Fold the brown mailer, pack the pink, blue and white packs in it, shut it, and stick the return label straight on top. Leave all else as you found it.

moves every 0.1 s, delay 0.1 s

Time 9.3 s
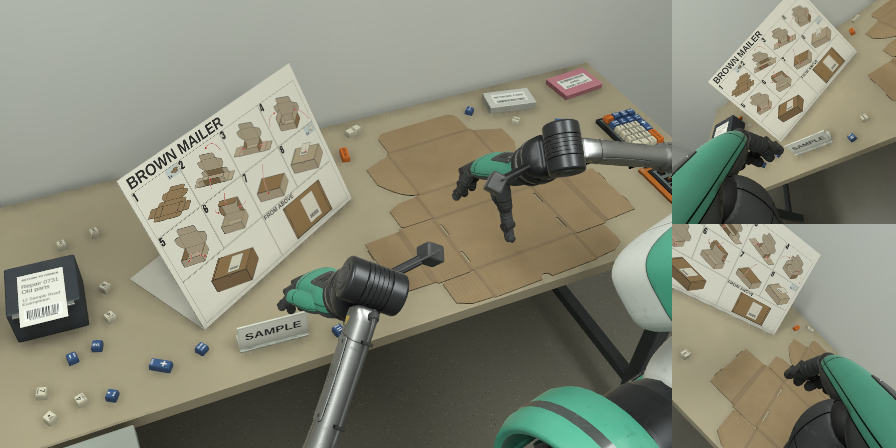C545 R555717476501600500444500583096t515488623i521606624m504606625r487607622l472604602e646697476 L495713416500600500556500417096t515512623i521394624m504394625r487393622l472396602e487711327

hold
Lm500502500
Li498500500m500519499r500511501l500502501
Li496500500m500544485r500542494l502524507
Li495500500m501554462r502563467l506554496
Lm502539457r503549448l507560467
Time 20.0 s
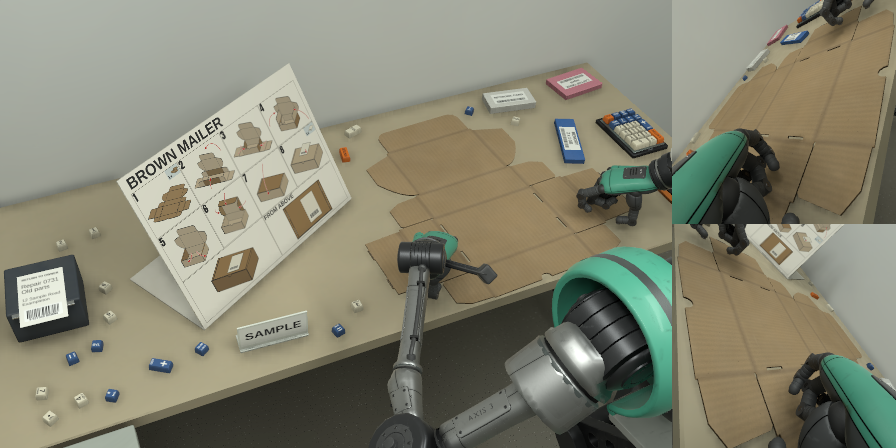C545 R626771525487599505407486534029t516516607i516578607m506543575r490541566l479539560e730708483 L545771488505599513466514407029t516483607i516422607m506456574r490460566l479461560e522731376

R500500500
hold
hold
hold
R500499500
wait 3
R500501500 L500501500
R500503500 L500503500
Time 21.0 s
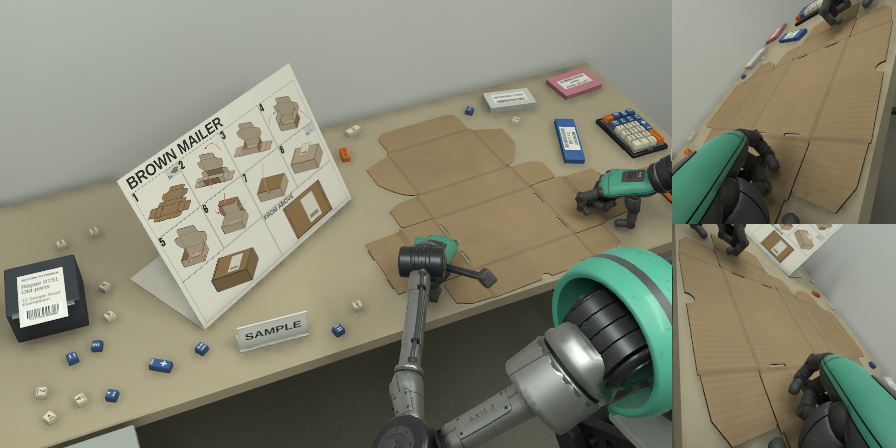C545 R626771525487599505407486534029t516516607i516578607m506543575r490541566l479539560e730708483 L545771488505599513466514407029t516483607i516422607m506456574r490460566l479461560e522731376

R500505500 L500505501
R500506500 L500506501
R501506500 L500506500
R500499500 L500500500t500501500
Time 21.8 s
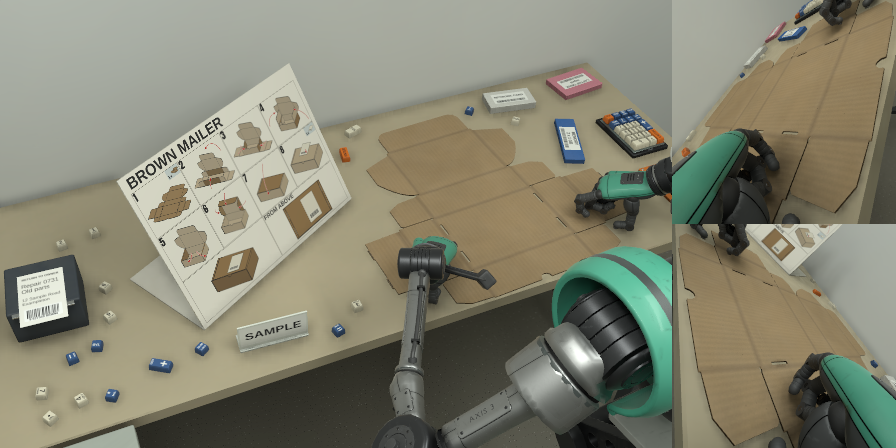C545 R626773526487599505407486534029t516516607i516578607m506543575r490541566l479539560e730709483 L545773488505599513466514407030t516484607i516422607m506456574r490460566l479461560e522732377

hold
hold
R501501500 L500500500500501500500
L501501500
R500502500
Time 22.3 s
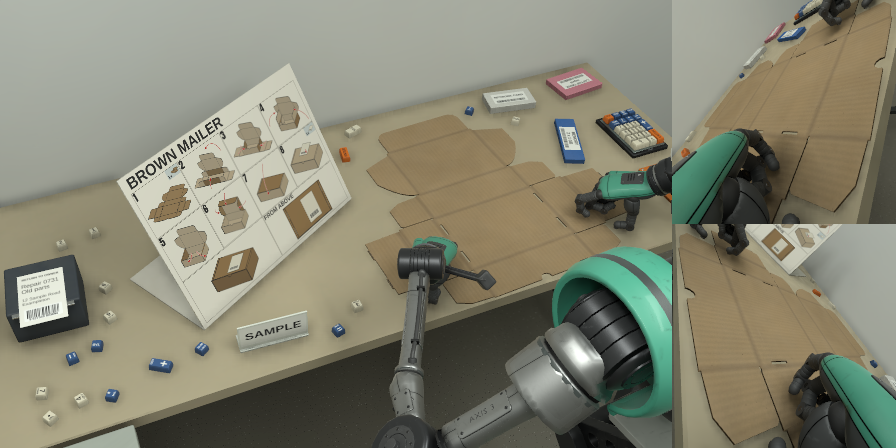C545 R626773526487599505407486534029t516516607i516578607m506543575r490541566l479539560e730709483 L545773488505599513466514407030t516484607i516422607m506456574r490460566l479461560e522732377

L500501500
R499502500 Lt501501500
R500502500 L500502500
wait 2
R499502500 L501502501
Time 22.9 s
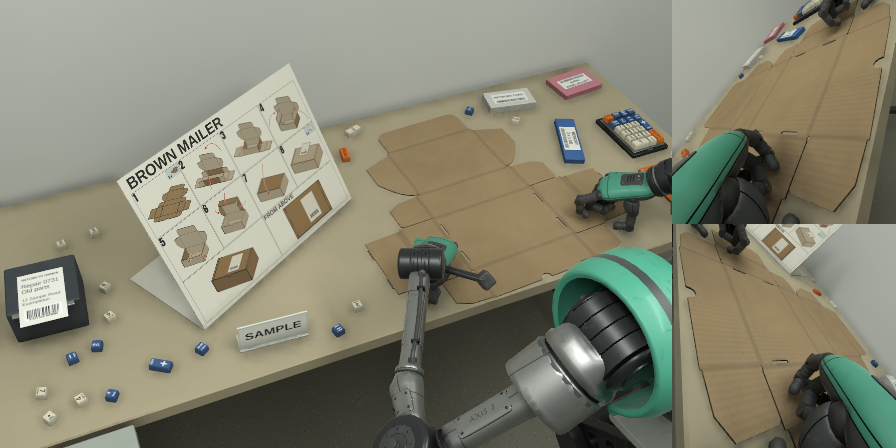C545 R626773526487599505407486534029t516517607i516578607m506543575r490541566l479539560e730709483 L545773488505599513466514407029t516484607i516422607m506456574r490460566l479461560e522732377

R497502499t501499500 L503502502
R495502498 L505502502
R494502497499501500500 L506501503
R494502497 L506501503
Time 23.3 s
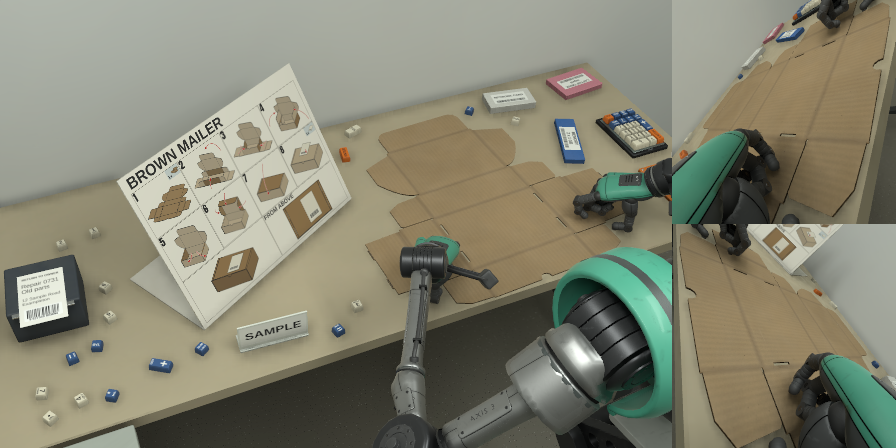C545 R624773525487599505407487534029t515516607i516578607m506543575r490541566l479539560e729711484 L547773489504599513465514407030t515484607i516422607m506456574r490460566l479461560e522733378

R494501498 L506501503500499499500
R494501498 L506501503
R494501497t501499500 L506501503t502500500
R493501496t501499500 L506502503
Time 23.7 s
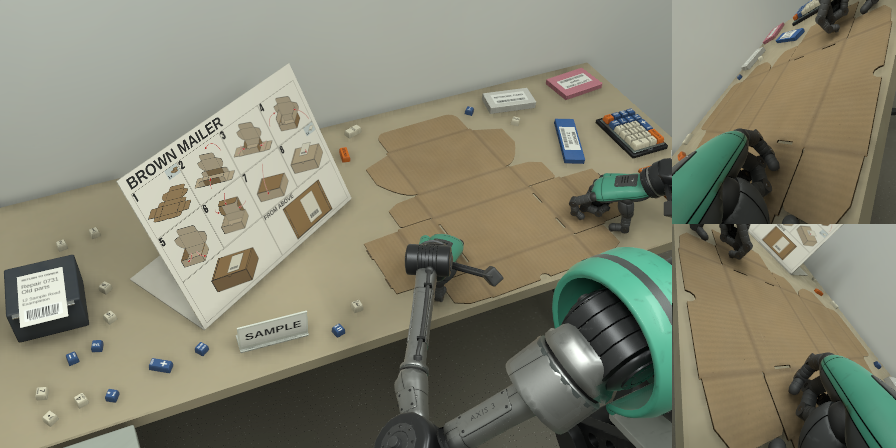C545 R623773524488599505407487534030t514515607i516578607m506543575r490541566l479539560e728712484 L548773490504599513466513407031t514485607i516422607m506456574r490460566l479461560e523734379

R492502496 L507502503
R501501501t504501500 L499501500
Rt506502500 Lt505498499
Rt506502499 Lt505498499
